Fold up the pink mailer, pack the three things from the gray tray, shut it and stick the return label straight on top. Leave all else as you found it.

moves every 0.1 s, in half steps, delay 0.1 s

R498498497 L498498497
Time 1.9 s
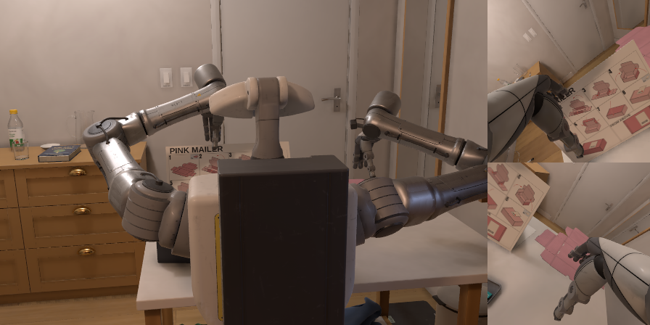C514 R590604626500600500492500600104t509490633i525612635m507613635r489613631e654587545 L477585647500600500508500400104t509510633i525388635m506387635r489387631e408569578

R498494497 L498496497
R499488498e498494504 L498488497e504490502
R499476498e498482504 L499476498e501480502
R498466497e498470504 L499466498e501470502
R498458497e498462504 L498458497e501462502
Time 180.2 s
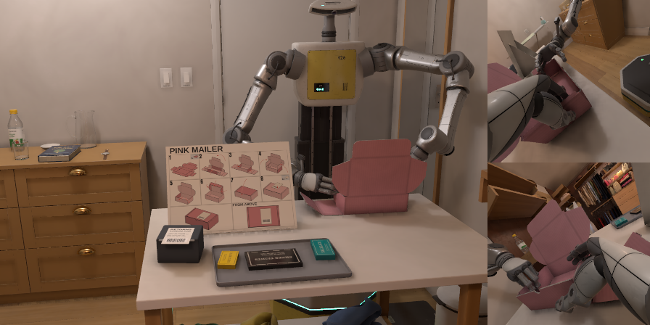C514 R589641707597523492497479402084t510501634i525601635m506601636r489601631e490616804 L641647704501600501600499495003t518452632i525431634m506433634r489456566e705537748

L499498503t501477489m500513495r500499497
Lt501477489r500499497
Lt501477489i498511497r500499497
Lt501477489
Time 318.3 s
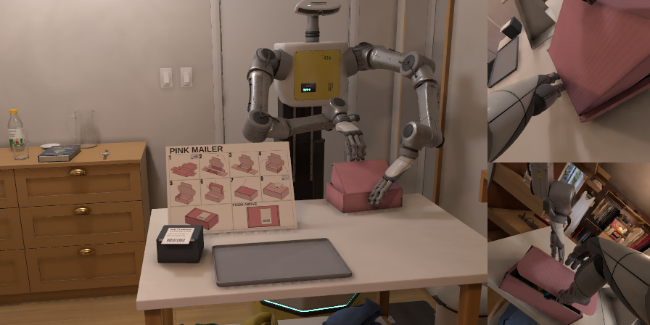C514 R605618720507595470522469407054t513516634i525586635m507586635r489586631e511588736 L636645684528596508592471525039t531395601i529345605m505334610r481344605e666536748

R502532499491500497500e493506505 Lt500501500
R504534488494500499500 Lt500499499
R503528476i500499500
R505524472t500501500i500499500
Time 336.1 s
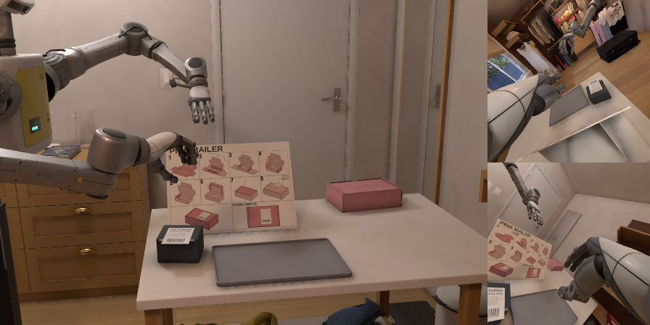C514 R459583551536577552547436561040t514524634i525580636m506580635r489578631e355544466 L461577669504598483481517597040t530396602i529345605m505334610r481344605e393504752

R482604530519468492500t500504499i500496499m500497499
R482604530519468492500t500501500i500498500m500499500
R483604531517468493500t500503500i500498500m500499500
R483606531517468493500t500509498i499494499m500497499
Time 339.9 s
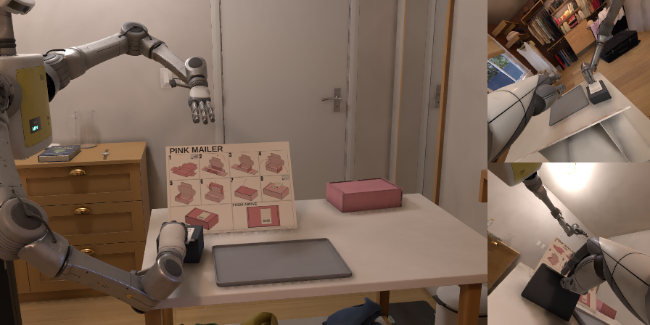C514 R450639577504550587502413550004t517539635i525558636m506560636r488557632e378597500 L461577669504598483481517597040t530396602i529345605m505334610r481344605e393504752

hold
Rt501507498i499494498m500497499r500498499
Rt501512495i498489497m500495497r500496498
Rt502517493i497486496m500493497r500495498
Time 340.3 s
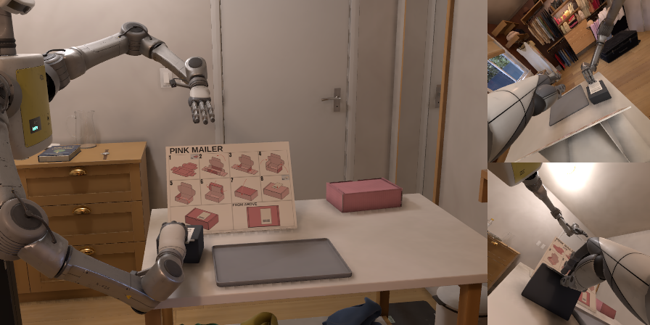C514 R450639576504550587502413550002t517541635i525559636m506560636r488557632e378597500 L461577669504598483481517597040t530396602i529345605m505334610r481344605e393504752

R498492501t501516493
R498480497t501515495
R497462492t501515494i498489495
R498442487t501515495i498490496
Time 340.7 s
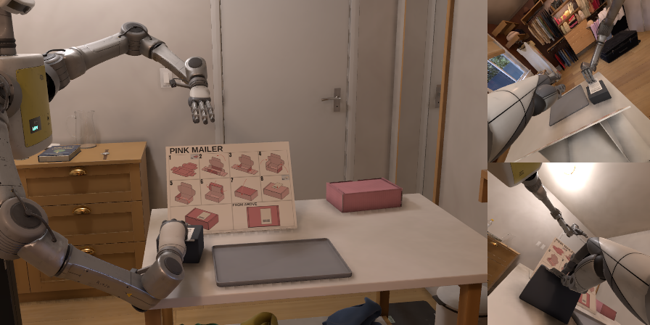C514 R450637577504550587502413550000t517543634i524556636m507557635r488555631e378596499 L461577669504598483481517597040t530396602i529345605m505334610r481344605e393504752

R498428487t501515494m499496498
R496420491t500514495m499495498
R497410492t500514495i498490496
R498404494t500514495
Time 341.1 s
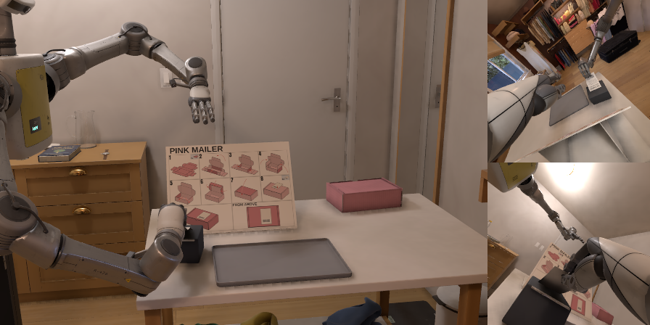C514 R450621574504550586502414550000t518544634i524555636m506557635r488552630e375587490 L461577669504598483481517597040t530396602i529345605m505334610r481344605e393504752

R498400494500502500500t500514495
R496396491500504500500t500514495
R496392481500510500500t500514495
R495392472497514499500t499514495
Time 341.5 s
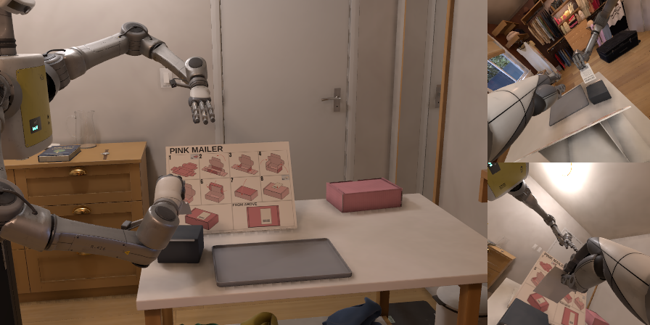C514 R450603573505551586503414551000t517544634i524555636m506557635r488552630e374580484 L461577669504598483481517597040t530396602i529345605m505334610r481344605e393504752

R495392467496518501500t499514495
R495390465496520501500t499514495
R495392465496520501500t499514495
R495392465496520501500t499514495
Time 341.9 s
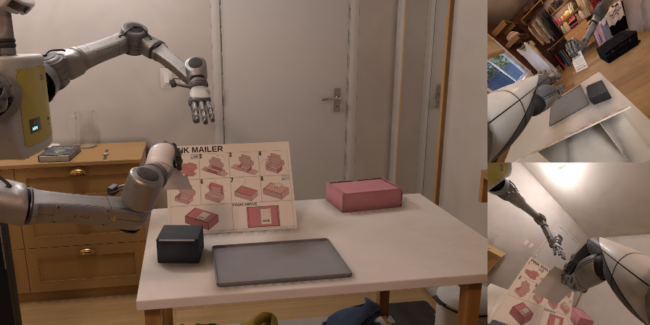C514 R450578565516555582511416554000t517544634i524555636m506557635r488552630e364562472 L461577669504598483481517597040t530396602i529345605m505334610r481344605e393504752

R496404469496518501500t499514495
R497422475497516499500t499514495
R497448485500510500500t498514495
R498476494500504500500t498514495
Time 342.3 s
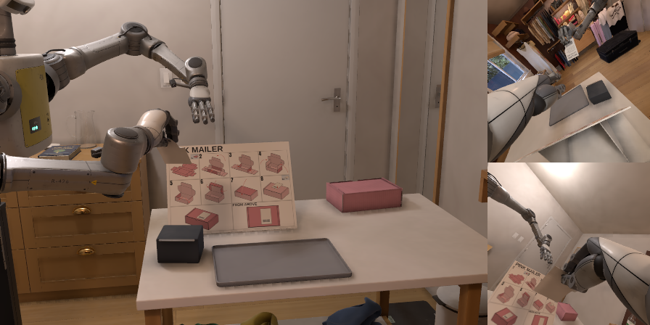C514 R450562560525558578517418555000t517544634i525555636m506557635r488552630e359551468 L461577669504598483481517597040t530396602i529345605m505334610r481344605e393504752

Rt498514495
Rt498514495
Rt498514495
R496498501t498514495 B500502499
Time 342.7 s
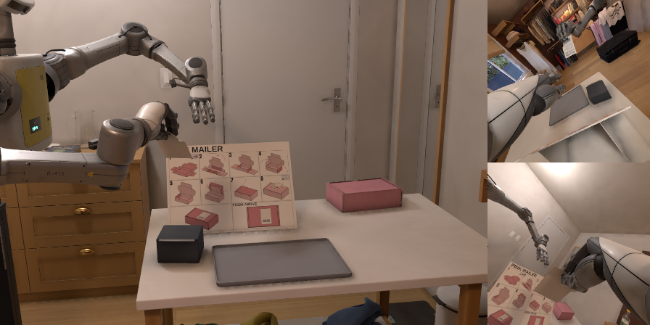C514 R450559559526558577518418555000t517544634i525555636m506557635r488552630e358549468 L461577669504598483481517597040t530396602i529345605m505334610r481344605e393504752

Rt498514495 B498510495
Rt497514495 B496521489
Rt497514494 B494533483
Rt497514494 B493543478
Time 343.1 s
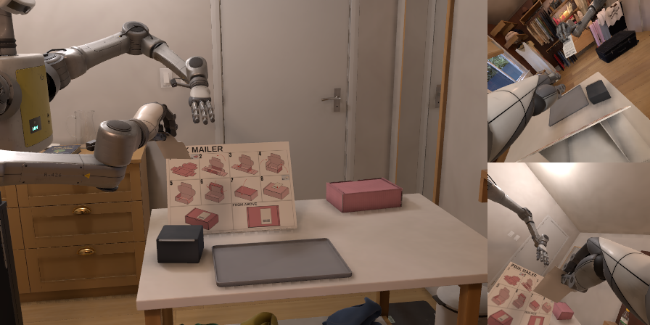C514 R448560560528557577520418554000t517544634i525555636m506557635r488552630e352549474 L461577670503599483483517597040t530396602i529345605m505334610r481344605e395504758

Rt497514494 B492552474
Rt497514495 B491558470
Rt497514495i498491496 B490564467
Rt496514495 B490568465
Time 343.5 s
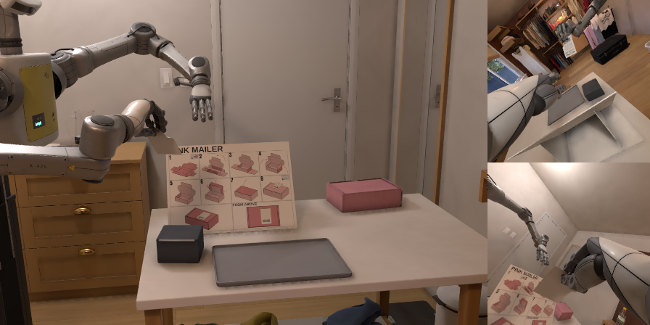C514 R440559572533558575523418553000t517544634i524555635m506557635r488552630e341549489 L460577680502598483489517598040t530396602i529345605m505334610r481344605e400504770

Rt496514495 B490570465
Rt496514495 B490568465
Rt496514495 B490566466
Rt496514495 B490561469
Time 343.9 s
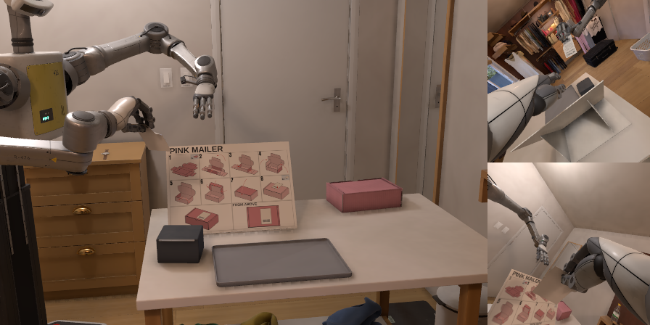C514 R430559588540558571528418550000t517544634i524555635m506557635r488552630e323549515 L461577694500598483499517598040t530396602i529345605m505334610r481344605e411504788

Rt496514495 B491555472
Rt496514495 B492546476
Rt495513495 B494536481
Rt495513495 B496526487
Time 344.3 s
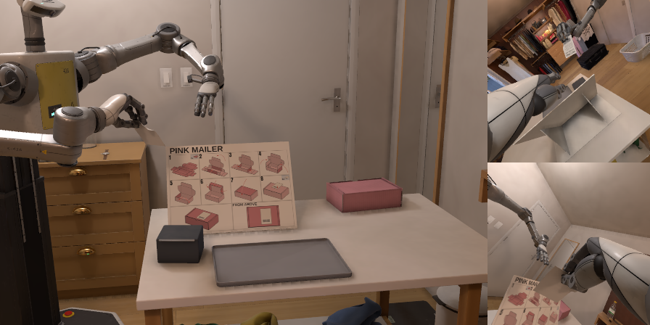C514 R424559602546558567532418548000t517544634i524555635m506557635r488552630e310549538 L463577705499598482507518598040t530396602i529345605m505334610r481344605e420504803

Rt495513495 B498514493
Rt495513495 B499506496
Rt495513495 B500507494
Rt495513495 B501515487
